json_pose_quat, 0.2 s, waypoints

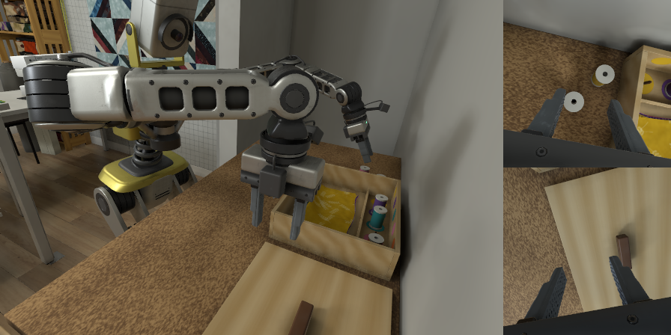R 546 -172 967, 0 0 -100, 98 17 0, 55. L 549 394 904, 47 8 -88, 17 -99 0, 53. Base. Camera 714 -485 1241, -52 73 -44, 80 60 5
{"right": {"position": [0.546, -0.172, 0.967], "rotation": [0.001, -0.643, -0.766, 0.000], "gripper": 0.055}, "left": {"position": [0.549, 0.394, 0.904], "rotation": [0.022, -0.966, -0.083, -0.243], "gripper": 0.053}, "base": [0.000, 0.000, 0.000]}

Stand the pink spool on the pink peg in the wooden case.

{"right": {"position": [0.545, -0.173, 0.967]}, "left": {"position": [0.546, 0.407, 0.886], "rotation": [0.020, -0.967, -0.082, -0.242]}}
